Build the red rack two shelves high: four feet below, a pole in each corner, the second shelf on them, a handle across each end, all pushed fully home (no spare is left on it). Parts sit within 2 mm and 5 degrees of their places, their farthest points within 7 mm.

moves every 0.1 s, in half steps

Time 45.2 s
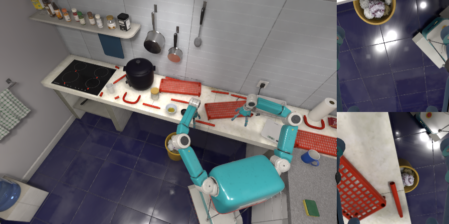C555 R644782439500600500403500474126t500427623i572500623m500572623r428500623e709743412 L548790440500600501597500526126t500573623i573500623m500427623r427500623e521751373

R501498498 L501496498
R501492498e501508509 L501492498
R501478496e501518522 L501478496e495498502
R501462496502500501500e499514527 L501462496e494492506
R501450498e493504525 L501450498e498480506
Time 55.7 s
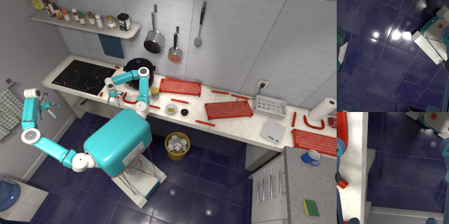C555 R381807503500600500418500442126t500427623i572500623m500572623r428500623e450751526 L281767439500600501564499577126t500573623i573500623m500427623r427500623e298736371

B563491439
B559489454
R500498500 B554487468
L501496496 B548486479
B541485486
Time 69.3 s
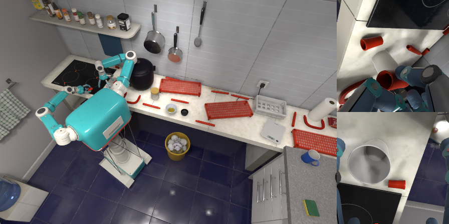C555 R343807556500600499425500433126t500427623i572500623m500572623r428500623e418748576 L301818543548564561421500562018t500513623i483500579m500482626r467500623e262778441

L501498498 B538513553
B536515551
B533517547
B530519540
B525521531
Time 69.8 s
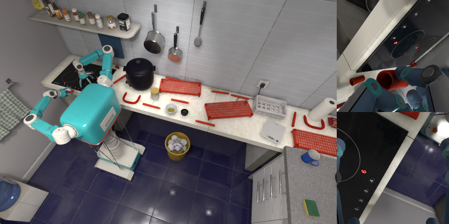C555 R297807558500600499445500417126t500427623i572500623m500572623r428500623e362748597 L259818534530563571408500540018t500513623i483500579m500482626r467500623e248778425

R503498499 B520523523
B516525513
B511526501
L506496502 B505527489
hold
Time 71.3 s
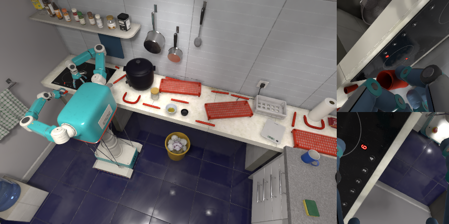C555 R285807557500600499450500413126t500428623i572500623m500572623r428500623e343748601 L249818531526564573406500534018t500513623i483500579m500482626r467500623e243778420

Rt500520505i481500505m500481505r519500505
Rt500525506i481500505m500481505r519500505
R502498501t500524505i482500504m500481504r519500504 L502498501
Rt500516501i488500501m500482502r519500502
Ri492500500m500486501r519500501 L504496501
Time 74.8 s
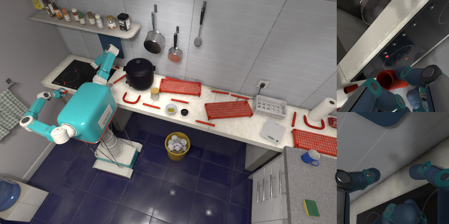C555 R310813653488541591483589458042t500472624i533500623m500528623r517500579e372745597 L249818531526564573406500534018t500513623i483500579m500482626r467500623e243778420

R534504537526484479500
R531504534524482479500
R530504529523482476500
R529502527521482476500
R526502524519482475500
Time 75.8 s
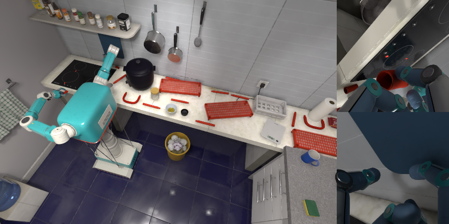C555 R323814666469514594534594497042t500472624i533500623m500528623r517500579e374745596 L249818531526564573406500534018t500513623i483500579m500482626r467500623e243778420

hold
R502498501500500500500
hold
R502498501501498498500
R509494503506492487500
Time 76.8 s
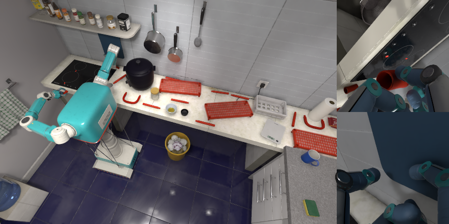C555 R327812667456512589556581517042t500472624i533500623m500528623r517500579e376742594 L249818531526564573406500534018t500513623i483500579m500482626r467500623e243778420

R517496500512482470500
R518498498512482472500
R518500496512480472500
R518500496510480470500
R519502494509480469500
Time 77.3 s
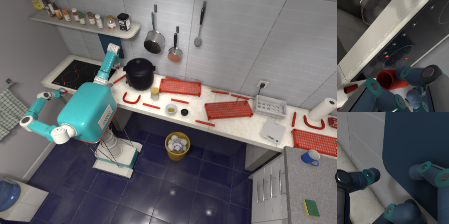C555 R332812666444516581571560537042t500472624i533500623m500528623r517500579e377739593 L249818531526564573406500534018t500513623i483500579m500482626r467500623e243778420

R520502492508480471500
R520504492508482471500
R520506492508482471500
R520506490506480470500
R525506490506480470500
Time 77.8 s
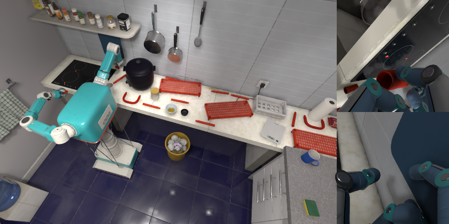C555 R337815663436530571576533556042t500472624i533500623m500528623r517500579e377735591 L249818531526564573406500534018t500513623i483500579m500482626r467500623e243778420

R525508490506480470500
R525508488504480470500
R527508488505482468500
R527508488504482470500
R530508487502480469500
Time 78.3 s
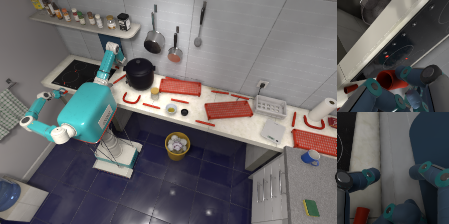C555 R344818660435546560571508570042t500472624i533500623m500528623r517500579e377732589 L249818531526564573406500534018t500513623i483500579m500482626r467500623e243778420

R532508486502480469500
R532508486502480469500
R534510486502480469500
R534510488502480469500
R534514488500482470500
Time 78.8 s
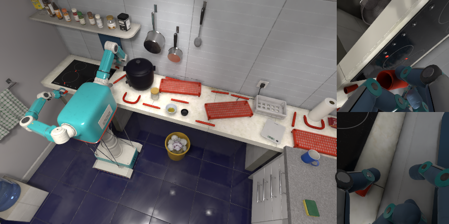C555 R352821656440562550557489581042t500472624i533500623m500528623r517500579e376729588 L249818531526564573406500534018t500513623i483500579m500482626r467500623e243778420

R527520490499486478500
R519526494500492487500
R512524496500496494500
R505518498
hold
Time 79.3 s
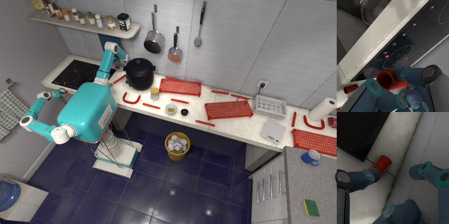C555 R357828654444569546549483585042t500472624i533500623m500528623r517500579e375732589 L249818531526564573406500534018t500513623i483500579m500482626r467500623e243778420

hold
R503498499
R503498499
hold
hold
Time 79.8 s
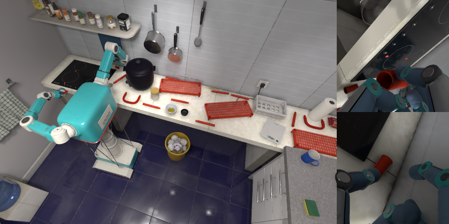C555 R357828654444569546549483585042t500472624i533500623m500528623r517500579e375732590 L249818531526564573406500534018t500513623i483500579m500482626r467500623e243778420

hold
R492514504
R487534508
R481548512498502499500
R480554514
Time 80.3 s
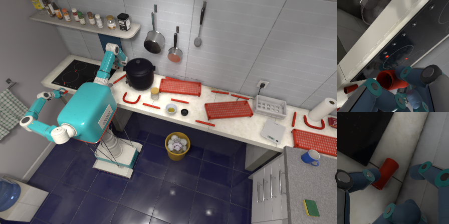C555 R354837657445570546550483585042t500472624i533500623m500528623r517500579e375737593 L249818531526564573406500534018t500513623i483500579m500482626r467500623e243778420

R483548511
R489538507
R494528504
R497518503
hold
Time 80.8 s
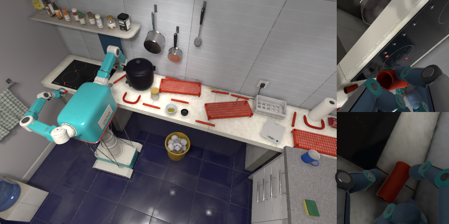C555 R351845658445570546550483585040t500474623i533500623m500528623r517500579e374746597 L249817531526564573406500534018t500513623i483500579m500482626r467500623e243778420

R500502500t500498500
Rt500496500
Rt500494500
Rm500496501
Rt500505502
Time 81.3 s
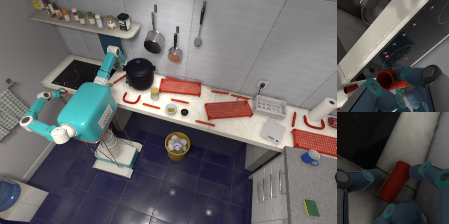C555 R351846659445570546550483585040t500473622i533500623m500527623r517500579e374746597 L249818531526564573406500534018t500513623i483500579m500482626r467500623e243778420

Rt500504503
Rm500496501
Rt500501501m500496501
Rt500501501
Rt500502501m500496501
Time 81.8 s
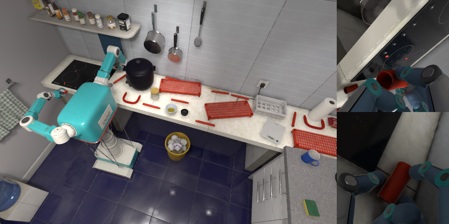C555 R351846658445570546550483585030t500478625i533500623m500521625r517500579e374746597 L249818531526564573406500534018t500513623i483500579m500482626r467500623e243778420

Rm500496501
Rt500501500m500496500
Rm500495500
Rm500494499
Rm500494499
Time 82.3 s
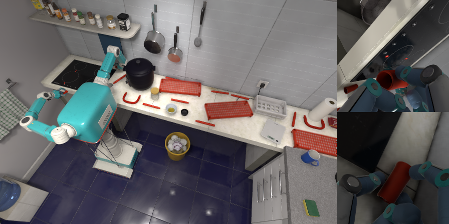C555 R351846658445570546550483585023t500479625i533500623m500515625r517500579e374746597 L249818531526564573406500534018t500513623i483500579m500482626r467500623e243778420

Rm500494498
Rm500494498
Rm500494498
R501496498t500502500m500493498
R503484497m500493498
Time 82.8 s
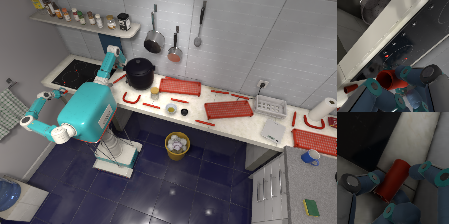C555 R351845658445570546550483585019t500477626i533500623m500510624r517500579e374746597 L249818531526564573406500534018t500513623i483500579m500482626r467500623e243778420

R503472492t500504501m500493497
R496458486m500493496
R483452481m500494497
R460454474497496501500m500495497
R440462466494492504500e507466479
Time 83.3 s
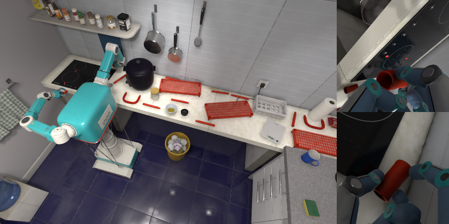C555 R345835653444570544548484586018t500477628i533500623m500508623r517500579e375736592 L249818531526564573406500534018t500513623i483500579m500482626r467500623e243778420

R425470461492488506500e508474484
R413476457492488504500
R411480452492488504500
R411480450492484504500
R415480447493484502500
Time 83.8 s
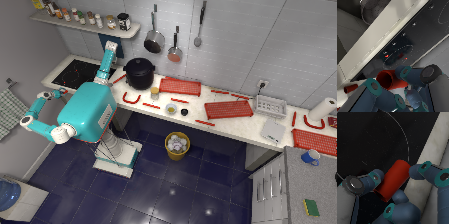C555 R321829640436571531537492592018t500477628i533500623m500508623r517500579e375731589 L249818531526564573406500534018t500513623i483500579m500482626r467500623e243778420

R414480443493484502500
R417480442492482504500
R419482440492480504500
R421482435495480502500
R422482431495478502500
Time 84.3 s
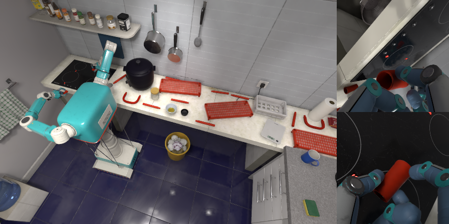C555 R298824623431571515520499598018t500477628i533500623m500508623r517500579e373730589 L249818531526564573406500534018t500513623i483500579m500482626r467500623e243778420

R426480428495476502500
R430482427497476503500
R433482424497474503500
R436480421497472501500
R442480417499472502500
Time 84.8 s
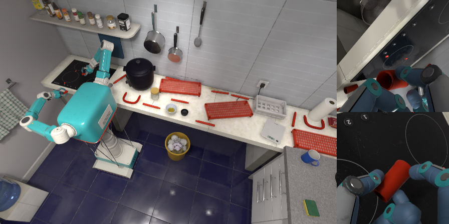C555 R279819601429570496496501600018t500477628i533500623m500508623r517500579e366729590 L249818531526564573406500534018t500513623i483500579m500482626r467500623e243778420

R445478413501470504500
R450478411501466504500
R455478410503464503500
R460478408503464503500
R469478407505464504500
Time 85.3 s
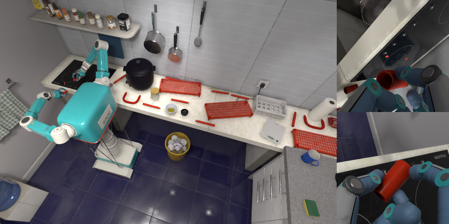C555 R266814576431568475464498593018t500477628i533500623m500508623r517500579e355727589 L249818531526564573406500534018t500513623i483500579m500482626r467500623e243778420

R478478410507464505500
R485478414507464505500
R492480419509464505500
R497480423509464505500
R503480429509466505500
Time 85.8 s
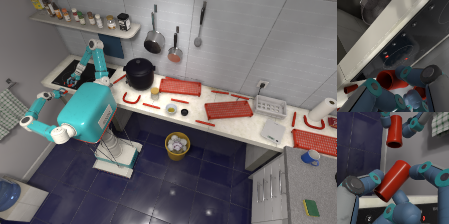C555 R263809553440569459435489575018t500477628i533500623m500508623r517500579e345722584 L249818531526564573406500534018t500513623i483500579m500482626r467500623e243778420

R507482437509470505500
R506486451507478505500
R507490468505484504500
R505494485504492501500
hold
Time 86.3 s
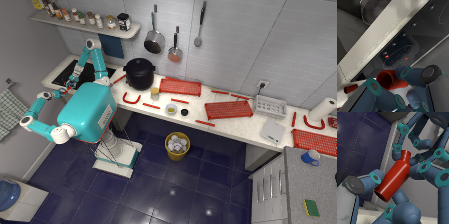C555 R264807544445569454425483564018t500477628i533500623m500508623r517500579e343718580 L249818531526564573406500534018t500513623i483500579m500482626r467500623e243778420

hold
hold
B499500500
B496500498
R503496499 B493500495
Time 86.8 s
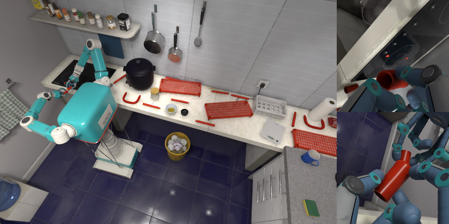C555 R264807543445570454425483564018t500477628i533500623m500508623r517500579e343718580 L249818531526563573406500534018t500513623i483500579m500482626r467500623e244778420

B489500492
B485500489
B481500486
B476500484
B472499482
